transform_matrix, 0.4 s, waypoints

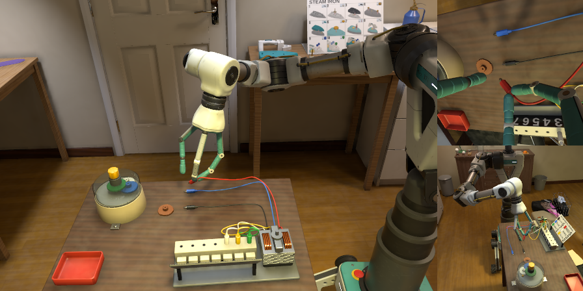R 628 33 116, 25 22 -94, -80 60 -7, 29, tips 0 -47 200, 8 4 197, -6 1 195. Camera 506 773 719, 6 -83 -56, -100 -5 -4
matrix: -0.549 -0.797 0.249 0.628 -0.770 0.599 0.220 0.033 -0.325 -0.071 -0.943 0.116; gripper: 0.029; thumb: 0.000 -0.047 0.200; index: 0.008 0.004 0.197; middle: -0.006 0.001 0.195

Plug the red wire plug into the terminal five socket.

matrix: -0.866 -0.499 0.025 0.617 -0.432 0.772 0.466 0.102 -0.252 0.393 -0.884 0.130; gripper: 0.013; index: 0.000 0.003 0.194; middle: 0.002 0.001 0.193
